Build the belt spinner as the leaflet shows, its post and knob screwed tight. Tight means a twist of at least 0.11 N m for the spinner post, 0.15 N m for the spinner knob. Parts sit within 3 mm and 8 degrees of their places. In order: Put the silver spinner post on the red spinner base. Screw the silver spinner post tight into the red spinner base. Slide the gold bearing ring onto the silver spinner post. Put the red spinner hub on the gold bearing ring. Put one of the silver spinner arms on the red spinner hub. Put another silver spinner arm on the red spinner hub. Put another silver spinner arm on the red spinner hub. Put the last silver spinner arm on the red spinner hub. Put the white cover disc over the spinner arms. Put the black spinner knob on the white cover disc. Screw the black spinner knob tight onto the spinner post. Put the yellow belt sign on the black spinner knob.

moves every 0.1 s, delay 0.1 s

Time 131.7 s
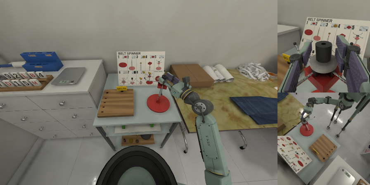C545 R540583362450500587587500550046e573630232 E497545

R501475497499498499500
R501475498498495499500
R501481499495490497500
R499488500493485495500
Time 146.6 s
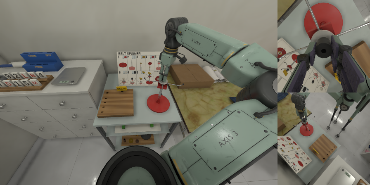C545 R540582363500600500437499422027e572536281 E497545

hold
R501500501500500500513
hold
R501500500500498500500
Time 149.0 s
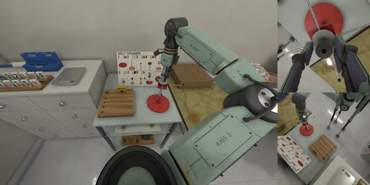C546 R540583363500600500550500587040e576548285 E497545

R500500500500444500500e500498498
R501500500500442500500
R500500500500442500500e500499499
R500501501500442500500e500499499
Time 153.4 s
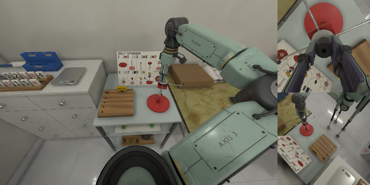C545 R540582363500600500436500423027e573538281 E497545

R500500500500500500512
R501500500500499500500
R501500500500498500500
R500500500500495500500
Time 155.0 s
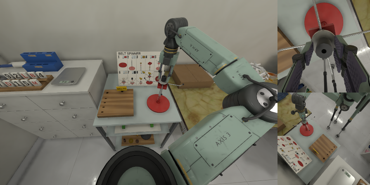C545 R539583364500600500593500462039e576549286 E497545

R500500499500442500500e500499499
R500500500500444500500e500499498
R500500499500442500500
R500500500500442500500e500499499
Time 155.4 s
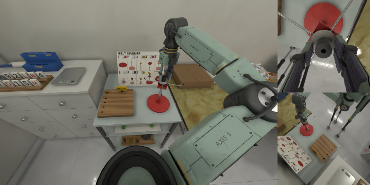C545 R540582363501600500591500542039e576548285 E497545

R501500500500443500500
R501499500500444500500e500496497
R500500500500443501500e500498498
R500500500500443500500
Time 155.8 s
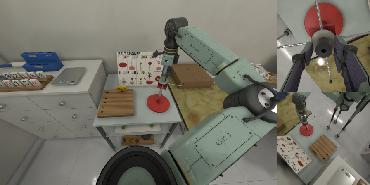C545 R540583363500600500532500595039e576548285 E497545

R500500500500443500500e500500499
R500501500500442500500e500499499
R501500500500443500500e501501500
R500500500500442500500e500499500
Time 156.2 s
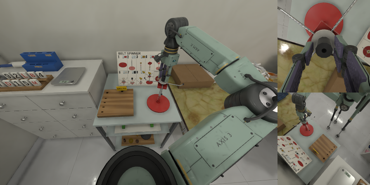C545 R540582363500600500453500588039e576548285 E497545

R500500500500443500500
R500500500500446500500e500501500
R500500501500456500500e499495498
R501500500500470500461
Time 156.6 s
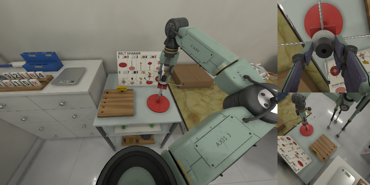C546 R540583363500600500404500529039e576549285 E497545

R500500500500482500500
R500500500500492500500
hold
R500500500500502500500
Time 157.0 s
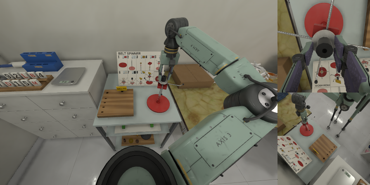C546 R540583363500600500400500506039e576548285 E497545

R500500500500513500500
R500500500500525500500
R500500500500540500500
R500500500500551500500
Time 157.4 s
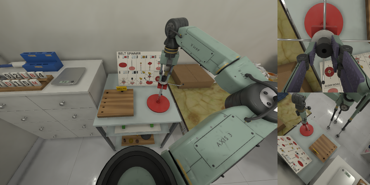C545 R540583363500600500405500530028e576547285 E497545

R500500500500557500500e495481492
R500500500500558500500
R500500500500558500500e497489495
R500500500500557500500e499496498
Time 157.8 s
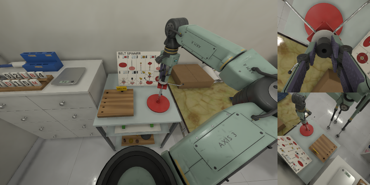C545 R540583363500600500456500590027e574540282 E497545

R500500500500558500500e500501500
R500500500500557500500e500500501
R500500501500557500500e500502502
R500500501500558500500e500500501
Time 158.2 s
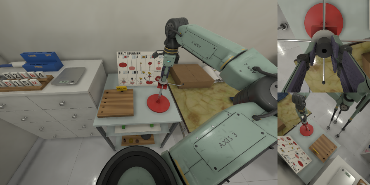C545 R540583363500600500535500594027e574540281 E497545

R500500501500558500500e499498499
R500500501500558500500e500500500
R500500501500558500500e499500501
R500500501500557500500e500502502
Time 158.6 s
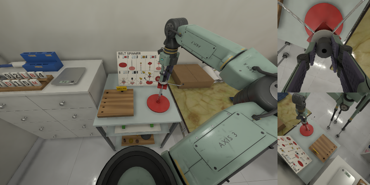C545 R539583363500600500593500537027e574539282 E497545

R500500501500558500500
R501500501500557500500e500500501
R501500501500557500500e500500500
R501500501500558500500e501504502
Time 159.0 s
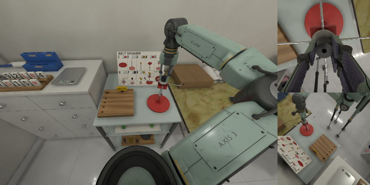C545 R539583363500600500591500458027e574539282 E497545

R501500500500559500500e500499500
R501500500500559500500e500500500
R501500500500557500500e500499499
R501500500500557500500e501502500
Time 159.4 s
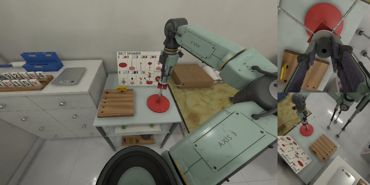C545 R539583363500600500530500405027e574539282 E497545

R501500500500559500500e500500500
R501500500500555500500
R501500500500544500500
R501500500500531500500
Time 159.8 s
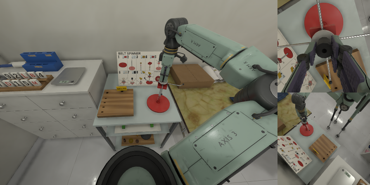C545 R540583364500600500453500412027e573538281 E497545

R500500500500516500500
hold
R500500500500501500500
hold
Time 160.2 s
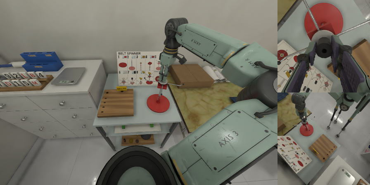C545 R540583364500600500436500423027e572535280 E497545

hold
R500500500500499500512
hold
R500500500500498500500
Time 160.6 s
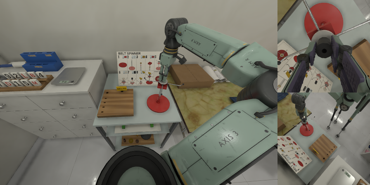C545 R540583364500600500436500423029e572535280 E497545

R500500500500495500500
R500500500500486500500
R500500500500474500500
R500500500500460500500
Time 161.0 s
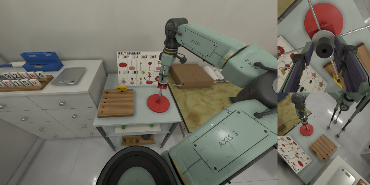C545 R540583364500600500447500415039e572536281 E497545

R500500500500449500500
R500500500500445500500e507520507
R499500500500443500500
R499500500500443500500
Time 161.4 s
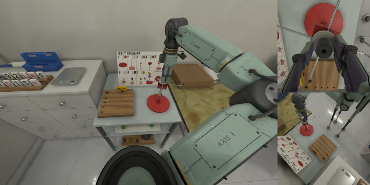C545 R540583363500600500516500401039e575542283 E497545

R499500500500443500500
R500500500500444500500e501507503
R500500500500443500500e500501500
R500500499500442500500
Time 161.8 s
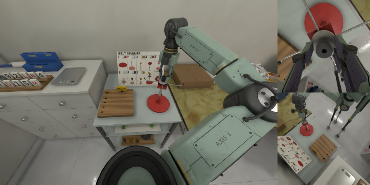C546 R539583363500600500583500445039e576548285 E497545

R500500500500444500500e500499499
R500501500500444500500
R500500499500443500500e501501499
R500500499500443500500e500497498
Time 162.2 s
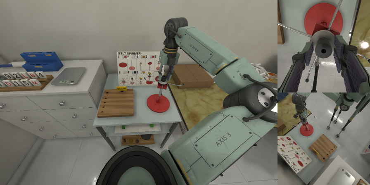C545 R539583363500600500597500523039e576548285 E497545

R501500500500443500500
R500500500500443500500e500500500
R500501500500443500500e500499499
R501500500500443500500e500499499
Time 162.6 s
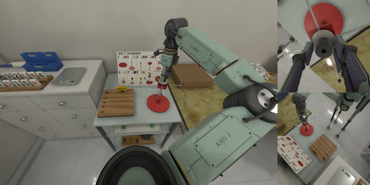C546 R539583363500600500550500587039e576549285 E497545

R500500500500444500500e499497500
R500500500500443500500
R500500500500444500500e500500500
R500500500500443500500e500498499
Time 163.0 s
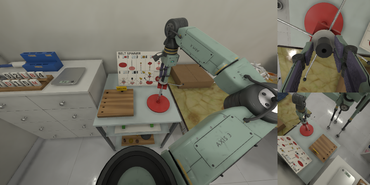C545 R540583363500600500471500596039e576548285 E497545

R501499500500444500500
R500500500500443500500e500499499
R500501501500445500500e499499500
R500500500500456500500
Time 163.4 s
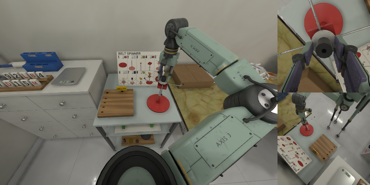C546 R540583363500600500411500545039e576549285 E497545

R500500500500469500461
R501500500500482500500
R500499500500492500500
R500500500500498500500
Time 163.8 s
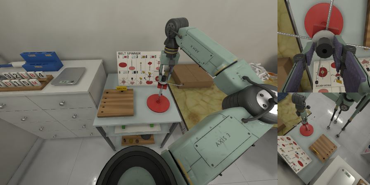C545 R540583363500600500400500507033e577550286 E497545

R500500501500502500500
R500501500500513500500
R500502500500527500500
R500502500500542500500
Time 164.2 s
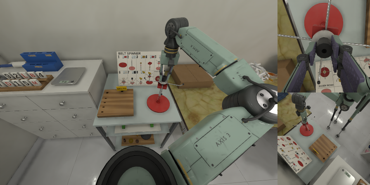C545 R540583363500600500402500518027e576550286 E497545

R500502500500554500500
R500502500500559500500e496481492
R500502500500560500500
R500502500500562500500
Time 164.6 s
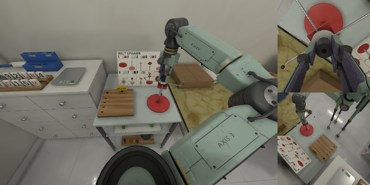C545 R540583363500600500441500580027e576544283 E497545

R500502500500560500500e497490497
R500502500500560500500e499496499
R500502500500560500500e500501501
R500502500500560500500e499499500
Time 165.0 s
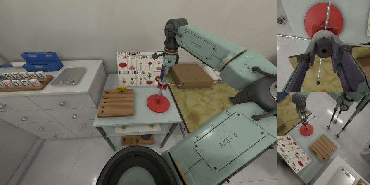C545 R540583363500600500523500597027e574540282 E497545

R500502501500561500500e500502501
R500502501500560500500e500501501
R500502500500560500500e501502501
R501502500500560500500e500500500
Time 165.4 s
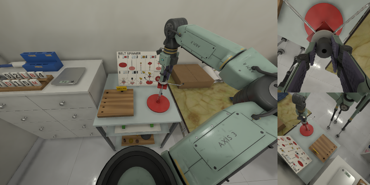C545 R539583363500600500589500546027e574539282 E497545

R501502500500560500500e501502501
R500502501500560500500e500501500
R500502500500559500500e501502501
R501502500500561500500e500501500
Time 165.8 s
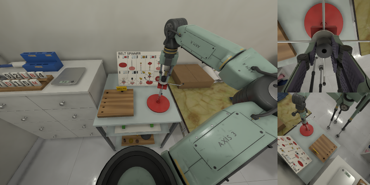C545 R539583364500600500593500462027e574539282 E497545

R501502500500560500500e500498498
R501502500500561500500e500500499
R501502500500561500500e500499499
R501502500500560500500e501502500
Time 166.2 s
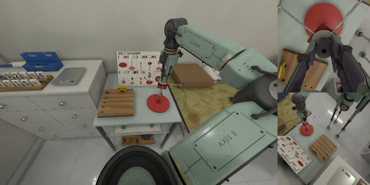C545 R540583364500600500533500405027e574539282 E497545

R500502500500559500500
R499502500500547500500e499497498
R499501501500532500500e502506502
R500501501500518501500
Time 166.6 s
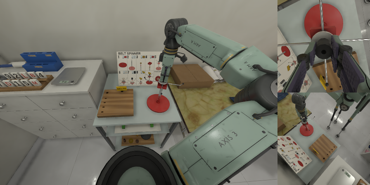C545 R540583363500600500462500407027e573538281 E497545

hold
hold
R499501502500508500500
R499501502500514500500
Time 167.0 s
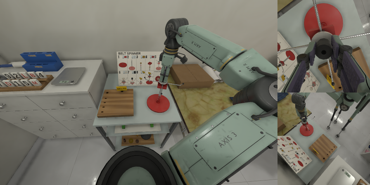C545 R540583363500600500453500412028e574540282 E497545

R499501501500516500500
R500501501501515500500
R500501500500509500500
hold
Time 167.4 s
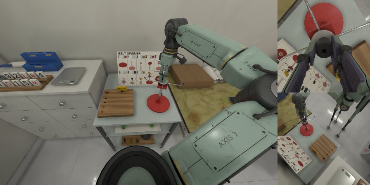C545 R540583363500600500437500422027e573538281 E497545

R500501500
hold
R500501500500501500513
hold
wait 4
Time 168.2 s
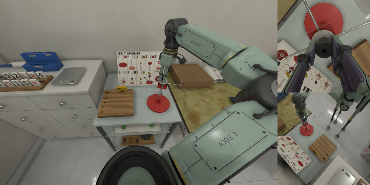C545 R540583364500600500436500423029e573538281 E497545

R500500500
hold
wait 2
R500495500
R500490500
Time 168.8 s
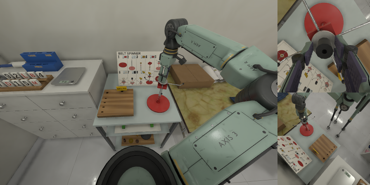C545 R540583363500600500435500424040e573538281 E497545

R500485500
R499483501
R491484503500498500500
R480487507500497500500e491497514
